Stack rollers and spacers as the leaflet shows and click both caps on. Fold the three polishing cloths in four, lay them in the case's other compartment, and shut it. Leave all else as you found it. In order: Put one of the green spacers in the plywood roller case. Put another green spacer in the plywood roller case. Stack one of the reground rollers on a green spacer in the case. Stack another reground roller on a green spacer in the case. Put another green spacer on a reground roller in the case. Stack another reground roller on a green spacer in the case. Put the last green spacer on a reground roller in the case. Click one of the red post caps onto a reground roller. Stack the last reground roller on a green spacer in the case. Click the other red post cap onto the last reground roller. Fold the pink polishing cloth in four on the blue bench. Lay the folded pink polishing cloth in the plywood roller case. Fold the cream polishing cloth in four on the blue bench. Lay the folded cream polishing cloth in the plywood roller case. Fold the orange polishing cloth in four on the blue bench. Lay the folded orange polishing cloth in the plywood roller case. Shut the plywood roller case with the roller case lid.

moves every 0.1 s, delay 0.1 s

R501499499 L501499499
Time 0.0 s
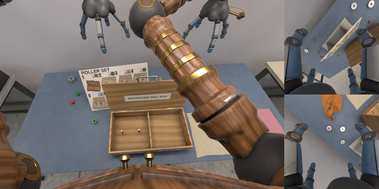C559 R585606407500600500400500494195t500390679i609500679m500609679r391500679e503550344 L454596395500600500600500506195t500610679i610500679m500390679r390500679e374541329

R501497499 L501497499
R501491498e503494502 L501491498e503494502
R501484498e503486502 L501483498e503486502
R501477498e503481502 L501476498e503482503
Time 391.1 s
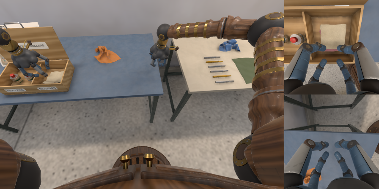C559 R529669423499598521433515427035t500472679i527500679m500527679r473500679e608563348 L330658393499599512567491574058t500539679i539500679m500462679r461500679e338549287

L501495499
hold
hold
hold
hold
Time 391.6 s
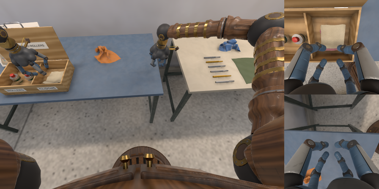C559 R529669422499598521433515427035t500472679i527500679m500527679r473500679e608563348 L330656393500599512567491574058t500539679i539500679m500462679r461500679e338547287

R496500500t500505500i495500500m500495500r505500500 L508498500t500494500i494500500m500506500r505500500
R489500501500499501500 L515498501501500499500t500489500i489500500m500511500r511500500
R482501502501499502500t500505500i495500500m500495500r506500500 L523498502501501498500t500488500i488500500m500512500r512500500
R476501503501499503500t500501500i499500500m500499500r502500500e482508508 L529498503501501498500t500488500i487500500m500513500r512500500
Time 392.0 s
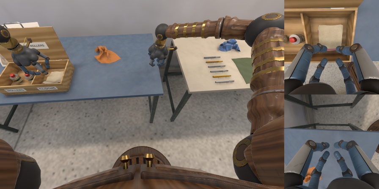C559 R525669423498598521433514427027t500477679i523500679m500524679r477500679e606563349 L334656394501599513567490574043t500531679i532500679m500468679r467500679e338547287

R469502504501499503500t500506498i491500496m500491496r509500496e477508509 L538498504502501497500t500497500i498500499m500502499r503500499e505495508
R465502505501499504500t500502500i497500500m500498500r502500500e474510510 L544498505503501497500t500494497i490500496m500510496r509500496e505495509
R462502505501498504500t500504498i493500497m500493497r507500497e473511509 L546497505503501497500t500498500i497500500m500503500r503500500
R462502505501498504500t500509495i487500493m500487493r514500492e473513508 L547498505502501496500t500496501i497500501m500503501r503500501
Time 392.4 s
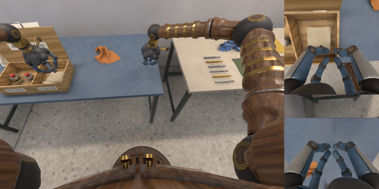C559 R511671426493597522434511426018t500481678i518500678m500519678r482500678e598566352 L352656396505599516568485572025t500522678i522500677m500478677r477500677e339544289

R462502505502499505500t500501500i499500500m500499500r501500500e474513507 L546499506502501496500i499500502m500501502r501500502
R463502506502499505500t500502499i496500498m500497498r504500498e474513506 L544500508503501496500t500497499i495500498m500505498r505500498
R463502506502498504500e470513507 L541502512503502496500t500490494i483500492m500517492r516500492
R462503505501498504500t500496502i506500503m500506503r493500503e470513505 L537505517502502496500t500500499i499500500m500501500r501500500
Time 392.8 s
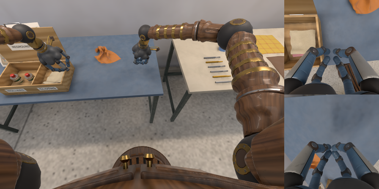C559 R493672429486596523435508424009t500484676i513500675m500514675r488500675e587571355 L371657400510598519568479570018t500519678i519500678m500481678r480500678e341543292

R462502505502499505500i508500504e470513505 L534509522502501496500t500503501i504500502m500496502
R462501506502499505500t500496503e469512504 L530511527502501496500t500505503
R463503505502498505500e469514503 L527514530502502496500
R463502505502498505500e468513502 L525515533502502497500
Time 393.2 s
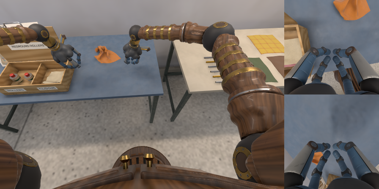C559 R475673432479595524437505423019t500480679i519500678m500519678r481500678e574575357 L386661411517596521568473568019t500520678i519500678m500481678r481500678e346549302

R463502505502499504500 L525516534502501497500
R462502505501499504500 L525516534503501497500
R462502505501499505500 L524516534503501497500
R463501505502498505500e465512497 L523515533503501497500
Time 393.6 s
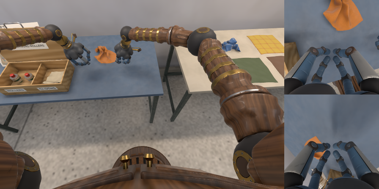C559 R458675435473593524438502421020t500480679i520500679m500520678r481500678e560580357 L397669426522595523568468566019t500520679i520500678m500481679r480500678e355561314

R469501504502499504500e466510497 L521513529503501498500
R474500503502499503500e470508496 L517510524502501498500
R481500501502499503500 L513506517502501499500
R488500500 L510505511502500499500
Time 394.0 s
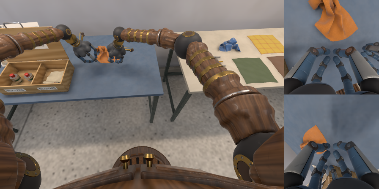C559 R444676437468591525440501420020t500480679i520500679m500520678r481500678e547583356 L405675439527593524568464564019t500520679i520500679m500481679r480500678e365572324

R494499500 L506501506
hold
hold
hold
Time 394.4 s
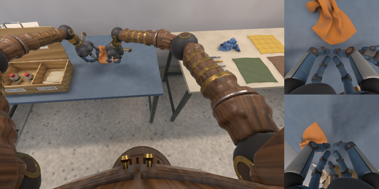C559 R441676438467591525440500420020t500480679i520500679m500520678r481500678e544584356 L407676441528593525567463564019t500520679i520500679m500481679r480500678e368574326

hold
hold
R503498499
hold
hold
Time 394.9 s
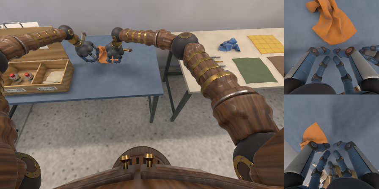C559 R442676438467591526440501420020t500480679i520500679m500520678r481500678e544584356 L407676441527593525567463564019t500520679i520500679m500481679r480500678e368574326

hold
B502500500
B507500500
B514500500
B522500500
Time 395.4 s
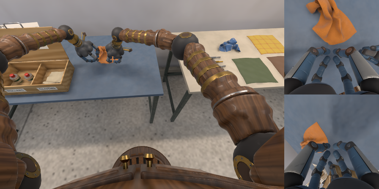C559 R442675438467591526440501420020t500480679i520500679m500520678r481500678e544584357 L407675442527593526567463564019t500520679i520500679m500481679r480500678e368574327

B528500500
B531500500
B533500500
B534500500
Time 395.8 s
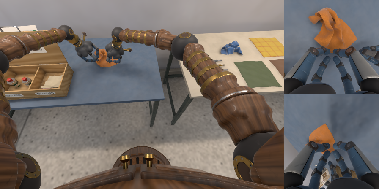C559 R442676438467591525440500420020t500480679i520500679m500520678r481500678e544585356 L407676442528593525567463564019t500520679i520500679m500481679r480500678e368575326

B533500500
B529500500
B525500500
B519500500
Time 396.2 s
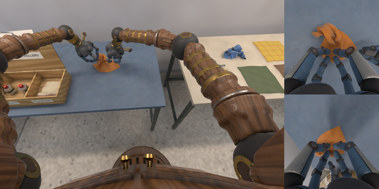C559 R442676438467591525440500420020t500480679i520500679m500520678r481500678e545584355 L407676441527593525567463564019t500520679i520500679m500481679r480500678e368574325

B512500500
hold
hold
hold
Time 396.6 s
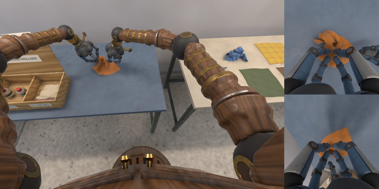C559 R442676437467591525440500420020t500480679i520500679m500520678r481500678e545584355 L407676440527593525567463564019t500520679i520500679m500481679r480500678e368574325

L501499499
hold
hold
hold
